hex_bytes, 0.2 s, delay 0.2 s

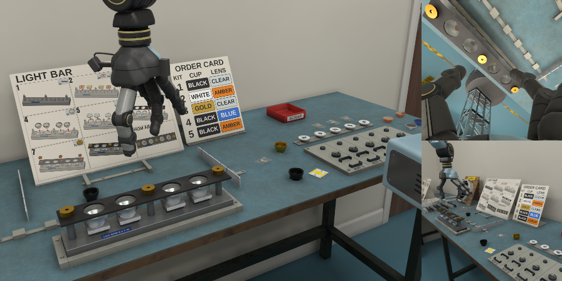R -147 305 772, -1 100 -1, 33 1 94, 81, tips 0 -60 176, 30 125 157, 0 44 178, -30 125 157. Base. Camera 1308, -2 39 92, 100 4 0

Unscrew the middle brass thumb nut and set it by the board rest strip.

7C57D68988017FAC73A1080084C7FF800800800800800800800800800800800800
